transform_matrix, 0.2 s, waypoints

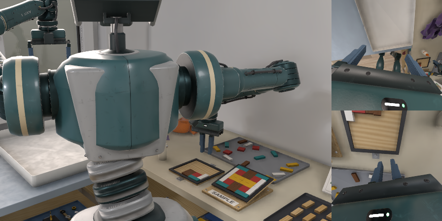R 362 -394 51, 0 0 -100, 76 65 0, 22. L 527 148 376, 0 0 -100, 0 -100 0, 110. Base. Camera -805 153 611, 91 -30 -30, -31 -95 1
right matrix: -0.651 0.759 -0.003 0.362 0.759 0.651 0.005 -0.394 0.005 0.001 -1.000 0.051; gripper: 0.022
left matrix: 1.000 0.001 0.002 0.527 0.001 -1.000 0.000 0.148 0.002 0.000 -1.000 0.376; gripper: 0.110
base: 0.000 0.000 0.000

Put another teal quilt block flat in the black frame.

right matrix: -0.745 0.668 -0.003 0.396 0.668 0.745 0.004 -0.439 0.005 0.001 -1.000 0.050
left matrix: 1.000 0.001 0.001 0.527 0.001 -1.000 0.000 0.148 0.001 0.000 -1.000 0.376
